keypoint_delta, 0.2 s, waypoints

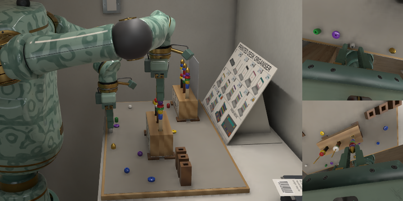R 24 402 1157, 1 100 1, -9 1 -100, 15. L -148 557 1319, 2 100 0, 8 0 -100, 28. Camera 1412, 0 34 94, 100 1 0

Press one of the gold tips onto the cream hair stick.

R501508500497500484500500513 L501518501499500500499500500
